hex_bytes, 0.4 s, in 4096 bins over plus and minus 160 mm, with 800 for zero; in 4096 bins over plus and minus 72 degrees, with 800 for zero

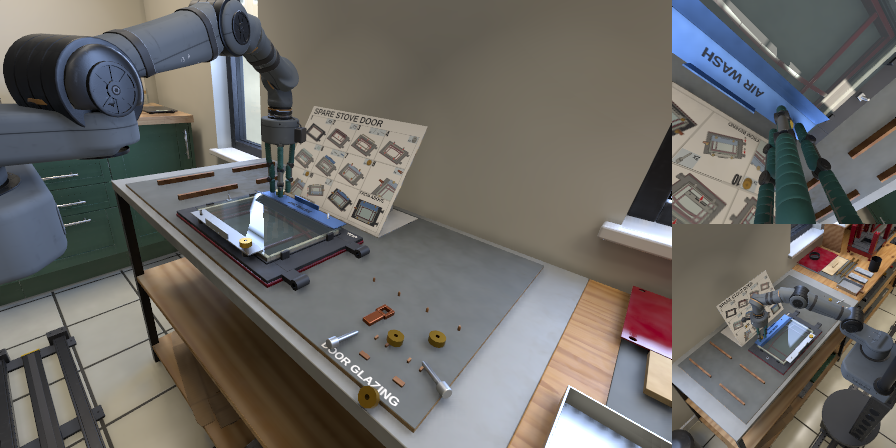R -139 322 896, 0 100 0, -77 0 -64, 34. Base. Camera 385, 3 43 90, 100 -7 0

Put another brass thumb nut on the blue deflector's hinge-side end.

A6F84D6AE80180173EB52800800800
